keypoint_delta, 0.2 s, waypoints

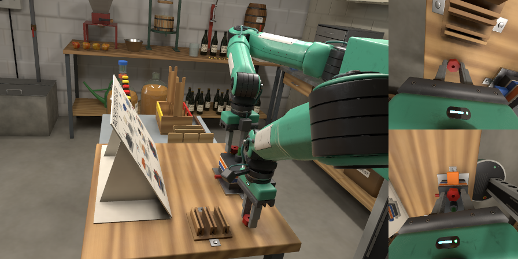R 175 430 890, 0 100 0, 93 0 36, 38. L 195 508 645, 0 100 -2, -29 2 96, 30. Camera 529, 4 39 92, 99 -10 0

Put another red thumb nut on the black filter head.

R500499500494501497506501503 L500500500503499491497500510
